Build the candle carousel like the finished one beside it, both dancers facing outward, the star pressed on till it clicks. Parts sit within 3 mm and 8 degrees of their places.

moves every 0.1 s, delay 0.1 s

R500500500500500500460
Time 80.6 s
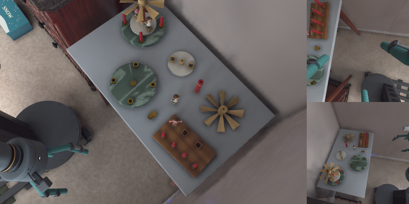C572 R438699265535594499501498400128e399580295

R505496502500499500460
R512490505500497499460
R520484509499495497460
R527479512498493496460
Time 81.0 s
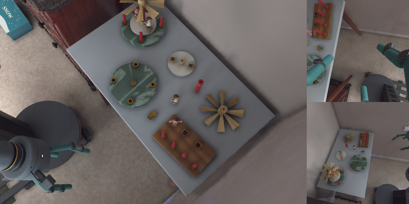C572 R442696266536593500505498400108e399580297

R532475514498489494460
R536472516498487493460
R536472515497486492460
R535473515497485492460
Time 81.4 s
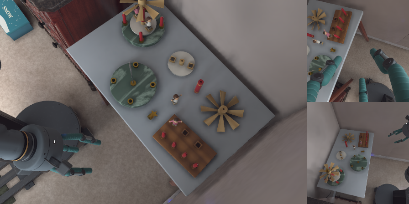C572 R456685273544590503521493402072e400577305

R534474514498484491462
R532475514498485491500
R531475513498486491500
R531475514497485491500
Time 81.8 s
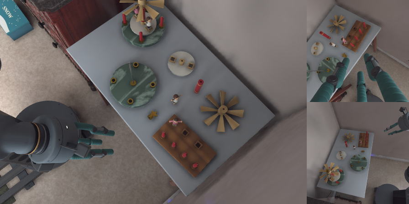C572 R473672280554583512544484411032e402576308

R532475514497485491500
R533474514498485490500
R534473515498486490500
R535471515498486490500
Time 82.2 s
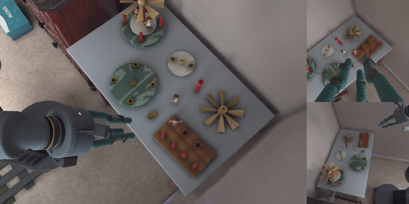C572 R485662285560577521558475423030e404577308

R533473516498488492500
R529476513498491493500
R524481511499493494500
R519485508500495496500
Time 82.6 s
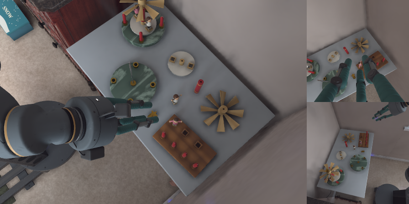C572 R500650292564571529568465435030e409579306

R512491505
R505496501
R501498501500500499500
hold
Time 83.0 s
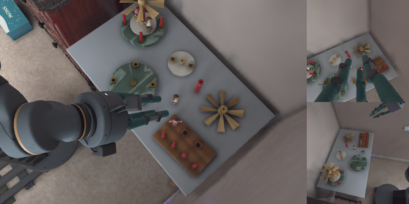C572 R503648293565570531569464437030e411580306

hold
R500502499
R500504500e498503499
R500507500e498507499
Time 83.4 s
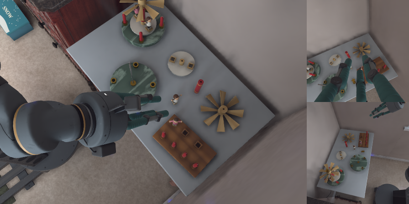C572 R503648294565570531569464437030e411580306

R499510499e499511500
R500514499e500514500
R500517500e500517500
R500520500e500519500
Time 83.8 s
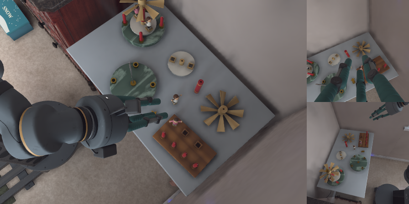C572 R503653293565570531569464437030e411584306

R500523500e500520500
R500525500e501521500
R500523500e500521500
R500521500e500520500
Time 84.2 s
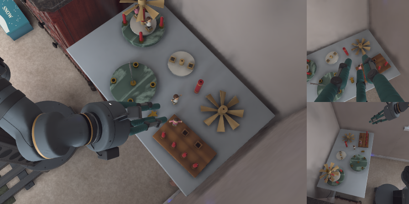C572 R503664293565570531569464437030e411593305

R500520500e500519500
R500518500e499519500
R500519500e499520501
R500520500e500520501
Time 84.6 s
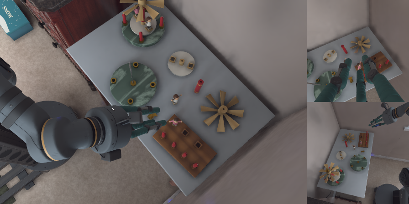C572 R503673293565570531568464437030e411602305

R500519500e500519500
R500518500e499519500
R500520500e499520500
R500520500e500520500
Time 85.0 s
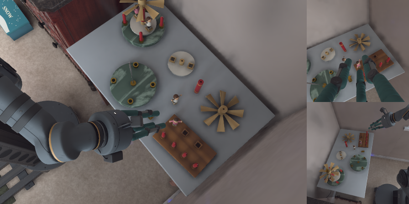C572 R503683293565570531568464437030e411613305

R500520500e500520501
R500521500e500520501
R500521500e500520500
R500519500e499519500
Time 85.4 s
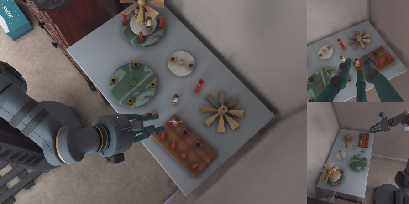C572 R503691293565570531568464437030e411620306

R500519500e499519500
R500519500e499520500
R500520500e500521501
R500520500e500520501
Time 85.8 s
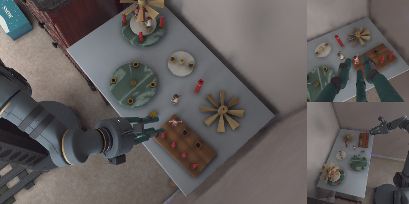C572 R503699293565570531568464437030e411629305

R500519500e500519500
R500520500e500519500
R500520500e500519500
R500519500e499519500
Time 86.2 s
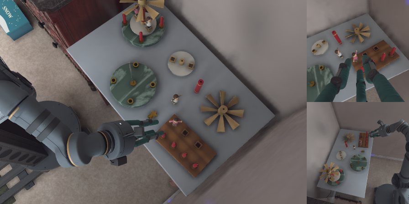C572 R503708293565570531568464437030e411638305

R500519500e499519500
R500520500e500520501
R500520500e500520501
R500519500e499520500
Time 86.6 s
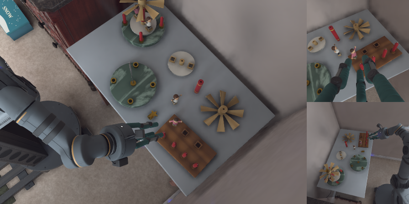C572 R503718293565570531569464437030e411649306

R500520499e499520500
R500520500e500520500
R500519501e500520501
R500520500e500520501
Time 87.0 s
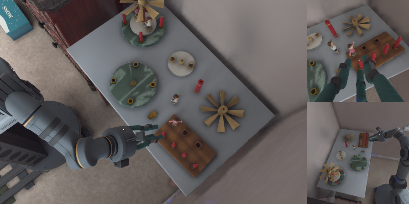C572 R503726293565570531569464437030e411655305

R500520499e500520500
R500519500e499519500
R500516500e498519500
R500513500e498518501
